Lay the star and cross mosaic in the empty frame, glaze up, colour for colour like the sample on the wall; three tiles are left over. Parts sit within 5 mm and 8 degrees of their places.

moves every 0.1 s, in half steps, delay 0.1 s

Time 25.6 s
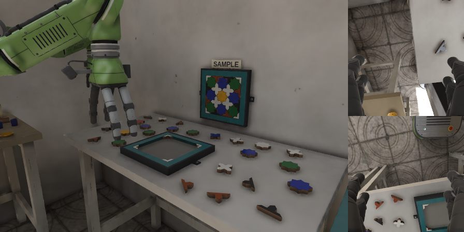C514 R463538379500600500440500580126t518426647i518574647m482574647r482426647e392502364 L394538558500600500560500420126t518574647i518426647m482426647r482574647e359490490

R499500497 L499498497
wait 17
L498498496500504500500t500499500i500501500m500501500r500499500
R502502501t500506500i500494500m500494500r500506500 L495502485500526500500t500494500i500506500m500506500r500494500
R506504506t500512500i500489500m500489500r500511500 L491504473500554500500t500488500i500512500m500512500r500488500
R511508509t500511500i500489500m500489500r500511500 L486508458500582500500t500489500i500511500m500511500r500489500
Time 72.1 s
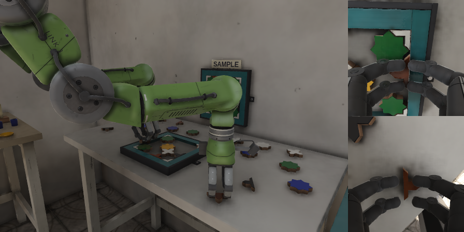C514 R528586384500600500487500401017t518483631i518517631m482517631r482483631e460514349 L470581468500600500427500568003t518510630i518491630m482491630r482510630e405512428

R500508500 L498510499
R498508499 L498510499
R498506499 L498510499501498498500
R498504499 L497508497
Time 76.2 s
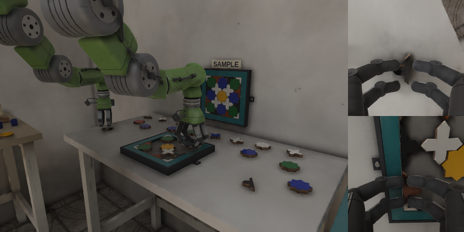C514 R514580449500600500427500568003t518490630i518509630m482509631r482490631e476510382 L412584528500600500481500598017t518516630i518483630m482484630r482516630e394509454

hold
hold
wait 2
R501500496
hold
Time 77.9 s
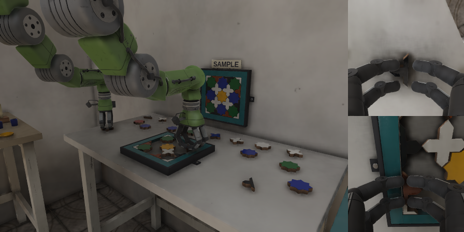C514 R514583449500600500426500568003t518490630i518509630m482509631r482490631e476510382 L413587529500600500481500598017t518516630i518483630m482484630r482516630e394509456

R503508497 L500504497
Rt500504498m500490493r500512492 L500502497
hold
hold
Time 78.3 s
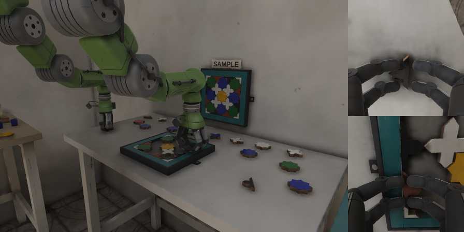C514 R514584449500600500427500568003t518490630i518509630m482509630r482490631e476510382 L413588529500600500481500598017t518516630i518483630m482484630r482516630e394509456

hold
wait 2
R500500497 L501496496
hold
hold
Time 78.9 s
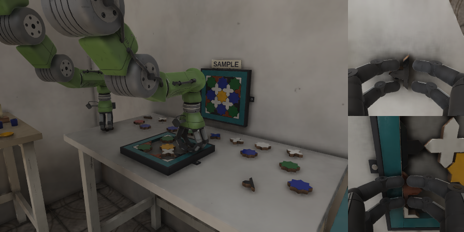C514 R514584449500600500426500568003t518490630i518509630m482509630r482490631e476510382 L413588529500600500481500598017t518516630i518483630m482484630r482516630e394509456

hold
Rt500502499i500495497m500495497r500506496 Lt500494500i500505500m500505500r500495500
Rt500501500i500499500m500499500r500501500 L500500497
Rt500499500i500501500m500501500r500499500 Lt500495500m500505500r500495500
R500496497t500498500i500502500m500502500r500498500 Lt500497500i500505500m500505500r500495500
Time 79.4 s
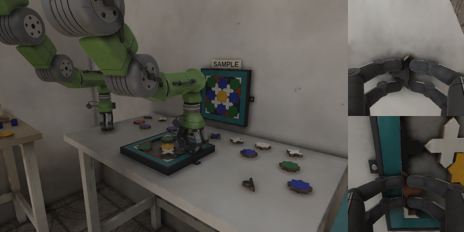C514 R514584449500600500426500568003t518490630i518509631m482509631r482490631e476510382 L413589529500600500481500598007t518511630i518488630m482488630r482512630e394509456

R501488496t500497500i500503500m500503500r500497500 Lt500497500i500505500m500505500r500495500
R505478488t500494500i500507500m500506500r500494500 Lt500497500m500505500r500495500
R522464469500494500500m500506500 Lt500500499i500502498m500502498r500498498
R538458448500488500500m500504500 L500498497t500499498i500505497m500506496r500494496
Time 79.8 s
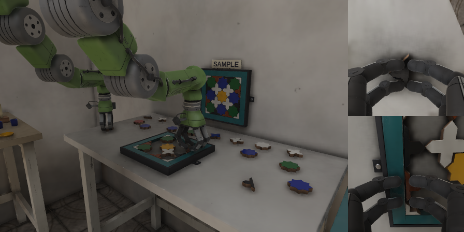C514 R516580446500600500425500567014t518484630i518515631m482515630r482485631e476511380 L413588529500600500481500598003t518509631i518490631m482490631r482509631e394509456

R551468430500480500500 L501490496r500495496
R560482419500476500500 L504476493502498501500t500498498r500494496
R565492413499474502500 L520456483502494501500t500497498i500505497m500507496r500493496
R565496411499474502500 L536442471500490500500t500496498i500506497r500492496
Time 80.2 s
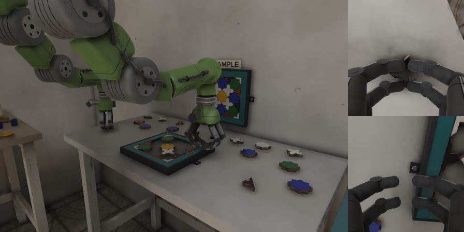C514 R528575431500600500416500554017t518483630i518516631m482516631r482484631e477512372 L415584528500600500479500598003t518510630i518491630m482491631r482510630e395509454

R564498412500474500500 L557446456500484500500i500507496m500508495r500491495
R564500412498474499500 L571462446500480500500t500495497m500509494
R564502415498474499500 L580480439498478499500i500508495m500510494r500490494
R562506416498474499500 L582492439498478499500
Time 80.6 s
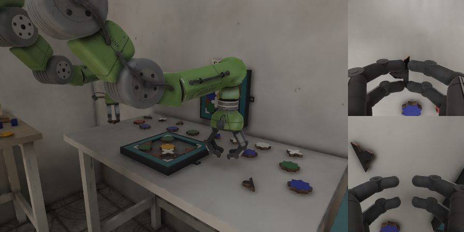C514 R542575412499600500407499537017t518483630i518517631m482516631r482484631e480512366 L429575517500600501466499594003t518510630i518491630m482491631r482510631e398510446

R557518422498476499500 L582500439498480499500
R548528433498478499500e512496492 L582500439498480499500e523508480
R532536454498482499500e516492490 L582500439498478499500
R518534473501486498500 L582498439500478500500
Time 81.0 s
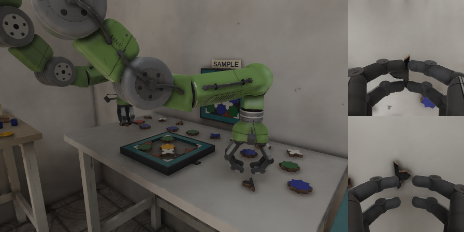C514 R552581398499600500402499521017t518483630i518517631m482516631r482484631e484511362 L447575505500600501452499588003t518510630i518491630m482491631r482510631e402511441

R508520488 L581498438500478500500
R501506496498498499500 L581500438498478499500
L581500441500480497500
L581502441500480497500
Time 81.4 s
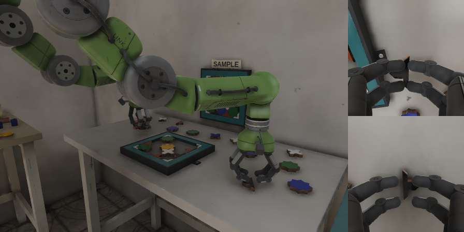C514 R553584397499600500402500518017t518483630i518517631m482516631r482484631e485511362 L464575492499600501439499579003t518510630i518491630m482491631r482510631e409510438

L574504443498480499500
L567510447498482499500
L551518460498486499500
L534520474498490499500
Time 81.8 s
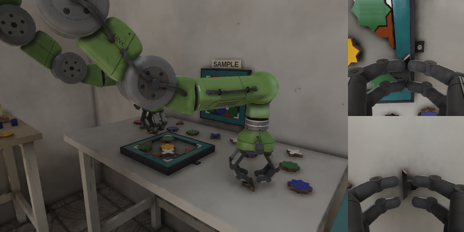C514 R553584397500600500402500518017t518483630i518517631m482516631r482484631e485511362 L480579480499600500428499570003t518510630i518491630m482491631r482510631e416508437

L516512488500494497500
hold
hold
hold
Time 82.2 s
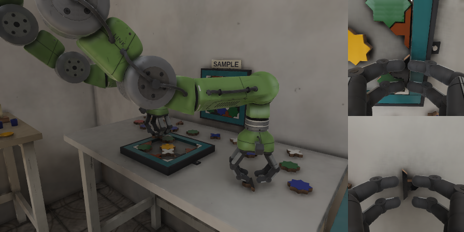C514 R553584397500600500402500518017t518483630i518517631m482516631r482484631e485511362 L481580480500600500427500569003t518510630i518491630m482491631r482510631e417507437

hold
hold
L496500502
R497498500
hold
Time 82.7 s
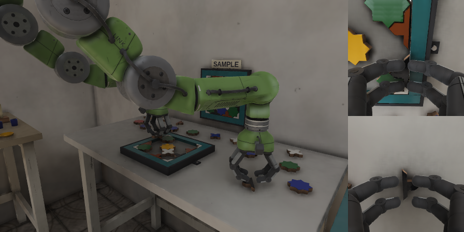C514 R553584397500600500402500518017t518483630i518517631m482516631r482484631e485511362 L481580480500600500427500569003t518510630i518491630m482491631r482510631e417508437

hold
hold
R497500500 L497500500
R500506500 L498504499
R502508501 L498506499
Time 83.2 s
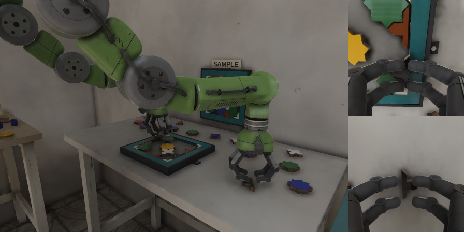C514 R553585397500600500402500518017t518483630i518517631m482516631r482484631e485511362 L481581480500600500427500569003t518510630i518491630m482491631r482510631e417508437

R502508501501498498500 L498506499
R502508501 L498508499
R500508500 L498510499
R498508499 L497510500
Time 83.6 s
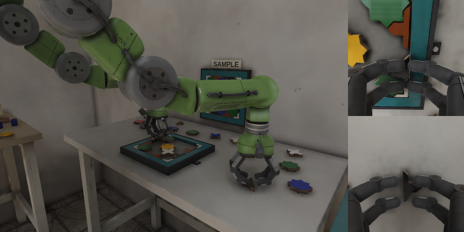C514 R554587398500600500401500517017t518483630i518517631m482516631r482484631e486511363 L481582480500600500427500569003t518510630i518491630m482491631r482510631e417508437

R496506499 L497510500
R497504500 L497508500
R497502500
hold
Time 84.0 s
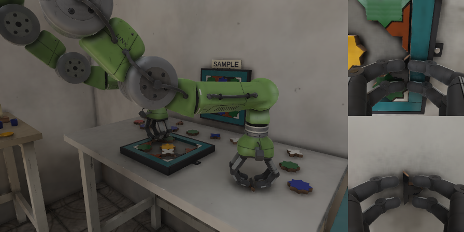C514 R554588398500600500401500517017t518483630i518517631m482516631r482484631e486511363 L481584480500600500427500569003t518510630i518491630m482491631r482510631e417508437

hold
R498498499t500502500i500499500m500499500r500502500 Li500508496
R498500499t500506500i500495500m500495500r500505500 L498500499t500498499i500503498m500505497r500495497
Rr500505500 Lt500501500i500499500m500499500r500501500
Rt500504500i500495500m500495500r500505500 L497498500
Rt500503500i500495500m500495500r500505500 L496488502t500502500i500498500m500498500r500502500
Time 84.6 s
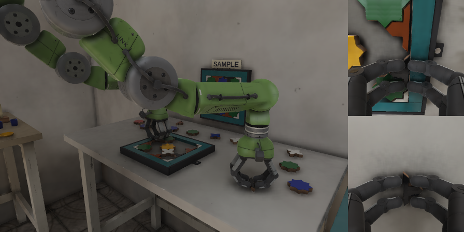C514 R554589397500600500401500517008t518489630i518513631m482512631r482488631e486511363 L481585480500600500427500569003t518510630i518491630m482490630r482510630e417508437

Rt500503500i500495500m500495500r500505500 L492476509500498500500t500505500i500495500m500495500r500505500
Rt500499500i500499500m500499500r500501499 L481462531500494500500t500506500i500494500m500494500r500506500
R497498500t500501498i500496497m500496497r500505497 L465458555500488500500
R496490502i500495496m500494496r500506496 L454468577500484500500
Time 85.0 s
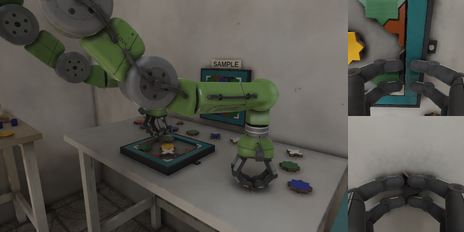C514 R554588397500600500401500517004t518489631i518510631m482510631r482490631e486511363 L479579484500600500425500566014t518515630i518485630m482485630r482515630e416507439

R492476503t500502498i500496497m500495497 L446486589499480502500
R476456509500492500500t500502499i500496498m500495497 L448504587499480502500t500500501
R456442514500484500500i500495498m500494497r500507496 L453520575500482500500
R432446523500474500500t500503498i500494497m500493496r500508495 L464530553503484500500
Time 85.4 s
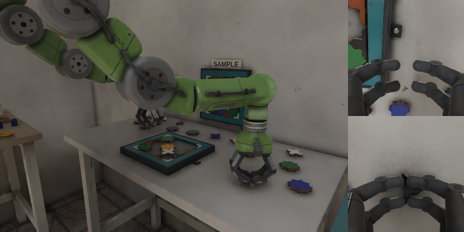C514 R551582399500600500401500513003t518490630i518509630m482509630r482490631e481512361 L469577502500600499417500555017t518517631i518484630m482484631r482516631e415504448

R416460530499468502500t500504498r500509495 L478532531503488500500
R404480533499466502500i500493496m500492495r500510494 L489522512
R402492534499466502500t500505497i500492495m500491494
R402500534502466501500m500490494r500511493
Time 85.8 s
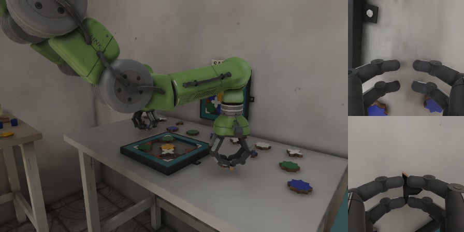C514 R530575406501600499401501488003t518490630i518509630m482509630r482490631e469513358 L464583508500600500413500550017t518516631i518484630m482484631r482516631e415504451

R403500535502466501500
R402500536500466503500
R402498536500466503500
R403500535502466501500
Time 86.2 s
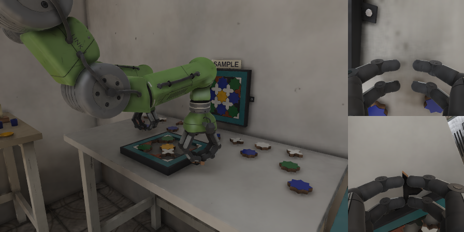C514 R510575414500600500407500464003t518490630i518509630m482509630r482490631e461514354 L465583508500600500413500550017t518516631i518484630m482484631r482516631e415504451

R403500535502466501500
R403500535502466501500
R404500533502466501500
R409504532502468501500
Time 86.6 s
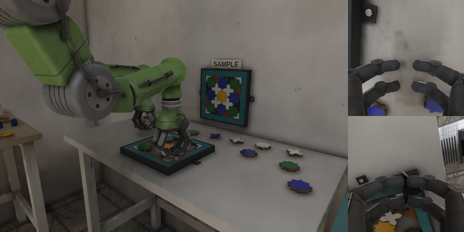C514 R492575421501600500417500444003t518490630i518509630m482509630r482490631e457515351 L465583508500600500413500550017t518516631i518484630m482484631r482516631e415504451

R418508530500470503500
R436514524500476503500
R454516516502484501500
R475510507502492501500
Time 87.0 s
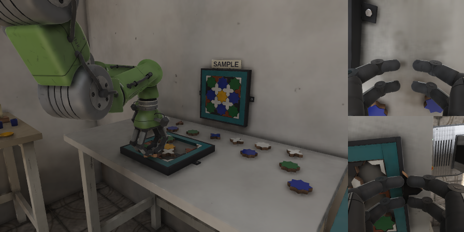C514 R477578427500600500430500429003t518490630i518509630m482509630r482490631e457515352 L465583508500600500413500550017t518516631i518484630m482484631r482516631e415504451

hold
hold
hold
hold
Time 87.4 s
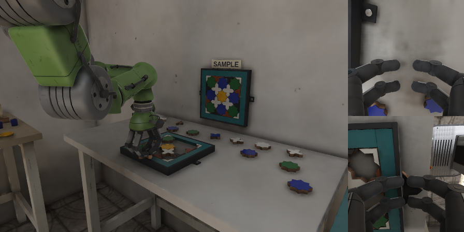C514 R475578427500600500431500427003t518490630i518509630m482509630r482490631e457515352 L465583508500600500413500550017t518516631i518484630m482484631r482516631e415504451

hold
L500498497
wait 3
B502500500
B509500500
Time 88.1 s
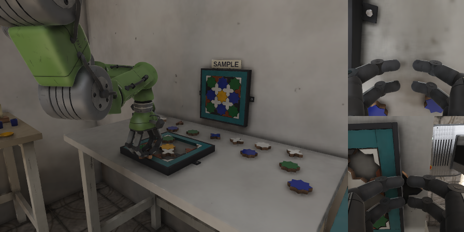C514 R475578427500600500431500427003t518490630i518509630m482509630r482490631e457515352 L465583508500600500413500550017t518516631i518484630m482484631r482516631e415504451

B519500501
B529500501
B538500501
B545500501
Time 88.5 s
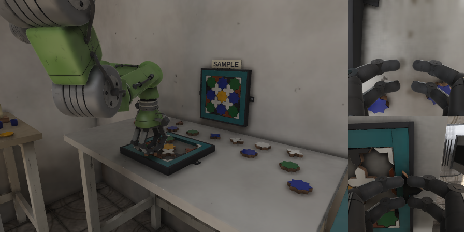C514 R483578437500600500431500427003t518490630i518509630m482509630r482490631e465515360 L473582518500600500413500550017t518516631i518484630m482484631r482516631e423504459

B550501501
B552501502
B553501502
B551500502
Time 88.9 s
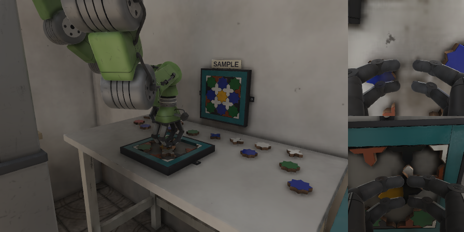C514 R499578455499600500432500427003t518490630i518509630m482509630r482490631e479515377 L488583535500600500413500549017t518516631i518484630m482484631r482516631e437504475

B548500501
B543500501
B537500501
B528500501
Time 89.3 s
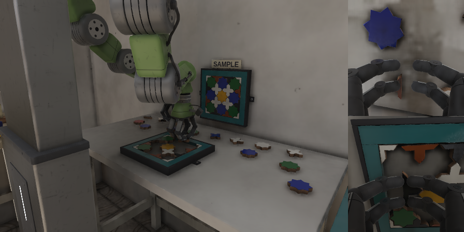C514 R510579466499600500432500427003t518490630i518509630m482509630r482490631e492515390 L499583547500600500413500549017t518516631i518484630m482484631r482516631e449504489

B519500501
hold
hold
hold
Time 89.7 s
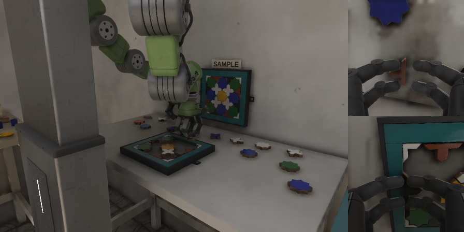C514 R513578470499600500432500427003t518490630i518509630m482509630r482490631e495515394 L502583551500600500413500549017t518516631i518484630m482484631r482516631e452504492

hold
hold
hold
hold
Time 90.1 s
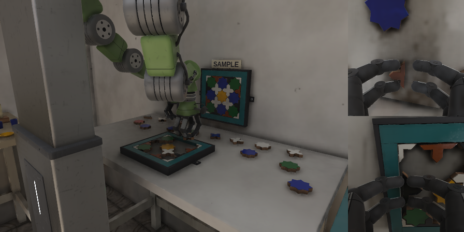C514 R512578470500600500432500427003t518490630i518509630m482509630r482490631e495515394 L501583551500600500413500549017t518516631i518484630m482484631r482516631e453504493

hold
hold
hold
L509500505500502500500
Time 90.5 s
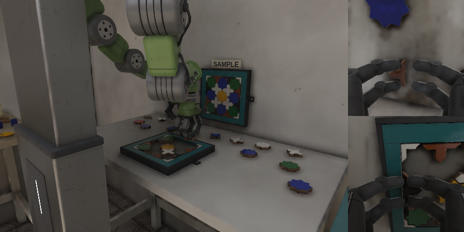C514 R512578470500600500432500427003t518490630i518509630m482509630r482490631e495515394 L501583551500600500413500549017t518516631i518484630m482484631r482516631e452504493

L521502516
L518502513500502500500
L507500504
hold
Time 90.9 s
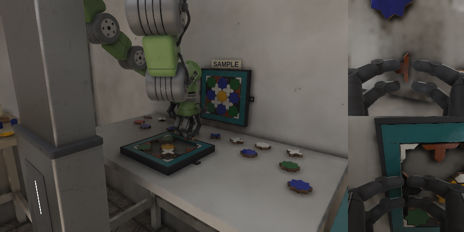C514 R513578470499600500432500427003t518490630i518509630m482509630r482490631e495515394 L504584553500600500413500550017t518516631i518484630m482484631r482516631e456501496

hold
hold
hold
hold
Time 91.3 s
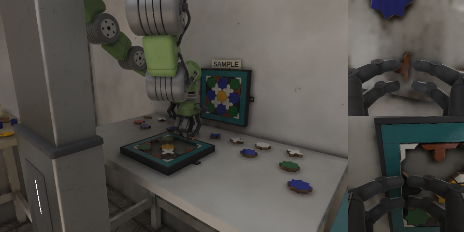C514 R512578470500600500432500427003t518490630i518509630m482509630r482490631e495515394 L504583553500600500413500550017t518516631i518484630m482484631r482516631e456501496

hold
Rt500504498i500492496r500512492
hold
hold
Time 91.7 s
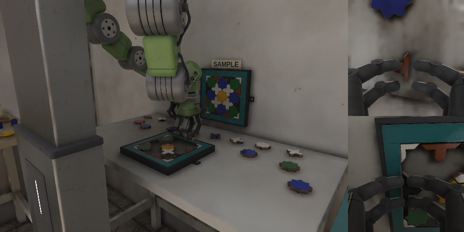C514 R512578470500600500432500427003t518490630i518509630m482509630r482490631e495515394 L504584553500600500413500550017t518516631i518484630m482484631r482516631e456501496

L497498497
R501504499 L499502499
R503508497500502500500 L499506499500498500500
R504510496 L500506500
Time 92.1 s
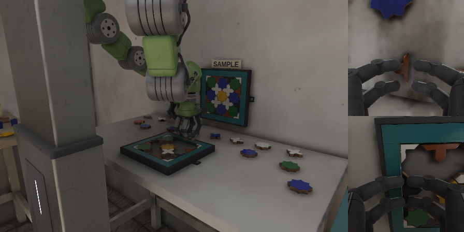C514 R513579470500600500432500427003t518490630i518509630m482509630r482490631e495515394 L504584553500600500413500549017t518516631i518484630m482484631r482516631e456501496

R504510496500502500500 L500506500
R504510496 L499508499500498500500
R503510497 L498508496
R500510497 L500508497
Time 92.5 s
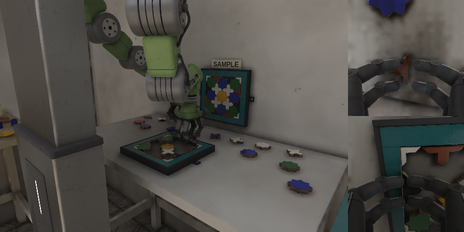C514 R514582469499600500431500427003t518490630i518509630m482509630r482490631e496516394 L504586553500600500412500548017t518516631i518484630m482484631r482516631e456501497

R499510499 L500506497
R500510500 L499506499
R500508500 L497506497
R500504500
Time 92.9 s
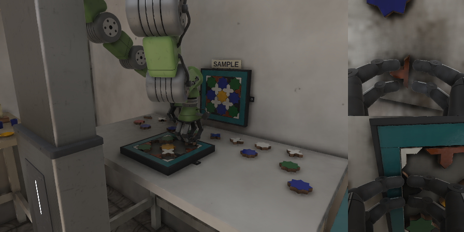C514 R514584469499600500431500427003t518490630i518509630m482509630r482490631e496516394 L504588553500600500412500548017t518516631i518484630m482484631r482516631e457501497

hold
hold
Lt500499500m500501500r500499500
Rt500502499i500496498m500495497r500506497 Lt500494500i500504501m500505500r500495500
R500500497500500497500t500499500i500500501m500500501r500501500 L499500499
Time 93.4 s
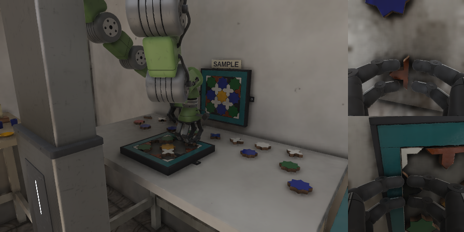C514 R514584469500600500431500427003t518490630i518509630m482509630r482490631e496516394 L504588553500600500412500548014t518515631i518484630m482485631r482515631e457501497

Ri500501500m500501500r500499500 Li500505500m500505500r500495500
R499498499t500498500i500502500m500502500r500498500 Lt500497500i500505500m500505500r500495500
R501488499t500497500i500503500m500503500r500497500 Lt500497500i500505500m500505500r500495500
R508478497501502501500t500492500i500508500m500508500r500492500 L500498497t500496500i500505500m500505500r500495500
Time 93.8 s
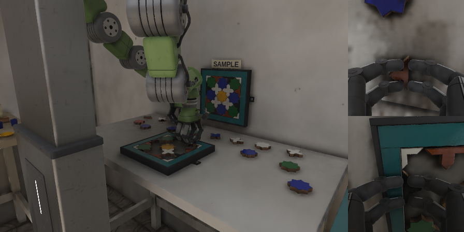C514 R514583469501600500431500427006t518488630i518511631m482511631r482489631e496516394 L504588553500600500412500548004t518510631i518490631m482490631r482510631e457501497

R535466491500514500500i500508500m500508500r500492500 Lt500500498i500502498m500503498r500497498
R560460484500528500500 L500500497t500498497i500505496m500506496r500494496
R581468481500542500500 L498490496
R594480479500550500500 L500476492500504500500t500497498i500506497m500507496r500493496
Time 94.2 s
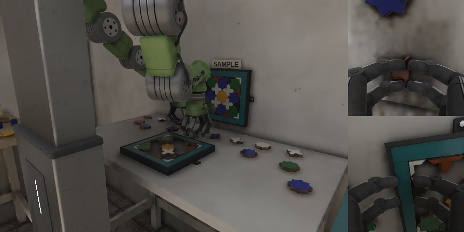C514 R525576467500600501419500442021t518481630i518518631m482519631r482481631e496515395 L504587553500600500412500548003t518510630i518491630m482491631r482510631e456501497

R601490477500554500500 L498456472501520499500i500506496m500507495r500492495
R602496476499556499500 L497442449501538499500t500496498i500507496m500508495
R601498475499556499500 L494448425500554500500t500495497i500508495m500509494r500491494
R599498476499554499500 L495462410499566501500i500509495m500510494r500490494
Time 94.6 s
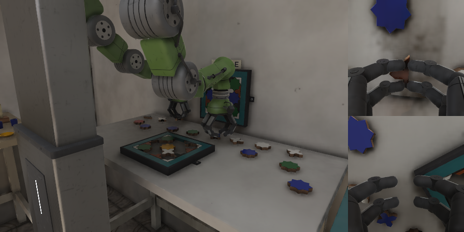C514 R549575462499600500401499483021t518481630i518519631m482519631r482481631e502515399 L504577541501600501431500572003t518510630i518491630m482491631r482510631e451506487

R601498477500554497500 L496482400499572501500t500494496m500511493r500489493
R602498479500556497500 L496494397499572501500
R601500477499556499500 L496500397499572501500
R601498477499554499500 L494502396499572501500
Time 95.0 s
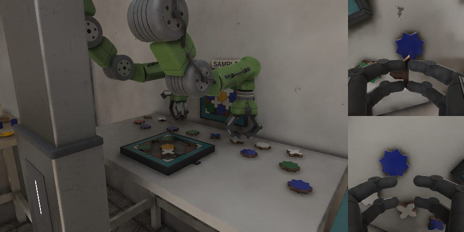C514 R569575458500600500402500519021t518481630i518519631m482519631r482481631e512513405 L503575523500600501470499595003t518509630i518491630m482491631r482510631e443511473

R599498476500554497500 L494502396499572501500
R599498476500554497500 L494500396499572501500
R601500477501554499500 L496500397499572499500
R599504479501554499500 L494502398499572499500
